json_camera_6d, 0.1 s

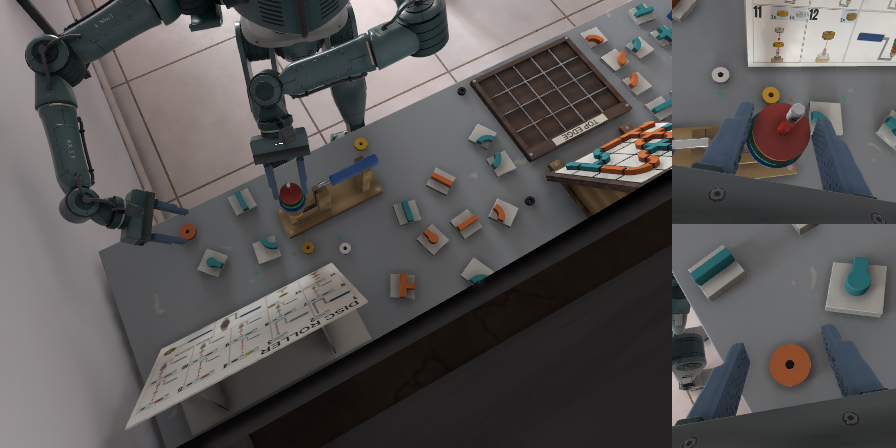R -356 5 993, 72 20 66, 5 94 -33, 60. L -96 -70 901, 15 89 44, -98 20 -6, 49. Base. Camera 981, -2 -34 -94
{"right": {"position": [-0.356, 0.005, 0.993], "rotation": [0.692, -0.268, -0.671, 0.045, 0.943, -0.330], "gripper": 0.060}, "left": {"position": [-0.096, -0.070, 0.901], "rotation": [0.136, 0.417, -0.898, -0.979, 0.196, -0.058], "gripper": 0.049}, "base": [0.000, 0.000, 0.000]}

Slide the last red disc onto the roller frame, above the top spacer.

{"right": {"position": [-0.356, 0.005, 0.993], "rotation": [0.692, -0.268, -0.670, 0.045, 0.943, -0.330], "gripper": 0.060}, "left": {"position": [-0.096, -0.070, 0.900], "rotation": [0.134, 0.415, -0.900, -0.979, 0.197, -0.054], "gripper": 0.055}, "base": [0.000, 0.000, 0.000]}
